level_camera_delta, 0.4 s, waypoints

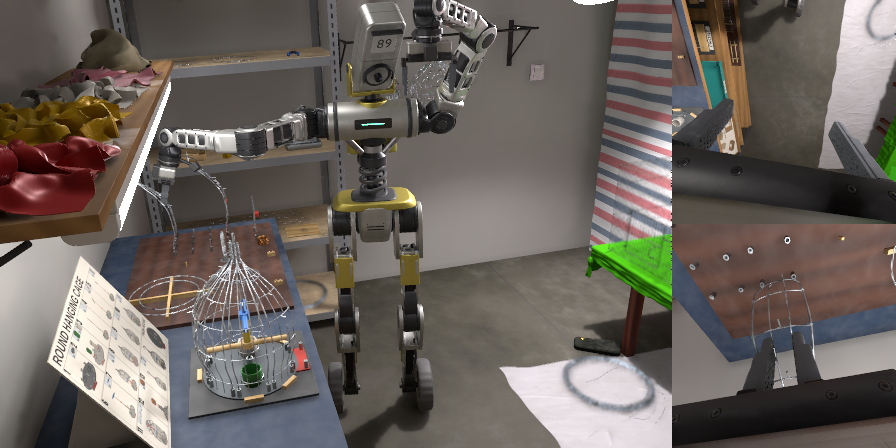R -582 595 1702, -27 96 -6, 21 0 -98, 21. L 229 260 1519, 0 100 0, 100 0 -1, 110. Base. Camera 791, -2 38 92, 100 6 0

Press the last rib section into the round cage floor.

R515468497500501500479 B500500500
